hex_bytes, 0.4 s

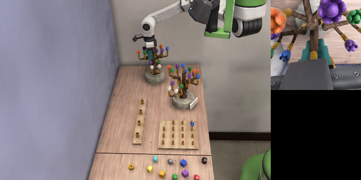R 0 978 1639, -1 100 0, 7 0 -100, 14. Base. Camera 1149, -6 60 80, 100 10 0

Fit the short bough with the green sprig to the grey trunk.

7F580C7F47FE80180EB44800800800
